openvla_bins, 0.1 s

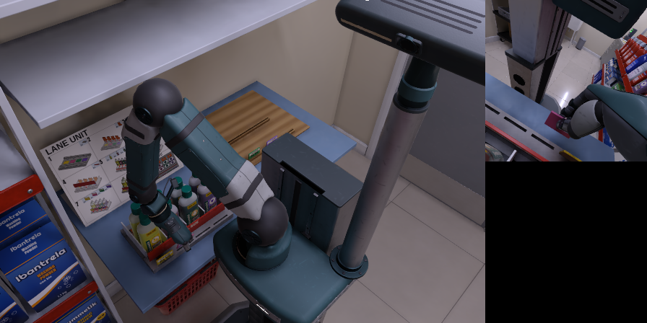R -174 239 1234, 6 47 88, 64 66 -39, 0, tips 16 41 123, 21 53 126, 3 53 125. Base. Camera 2022, 1 -69 -72

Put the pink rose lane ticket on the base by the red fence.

127 131 137 128 126 131 0 128 128 128 128 128 128 128 128 128 128 128 128
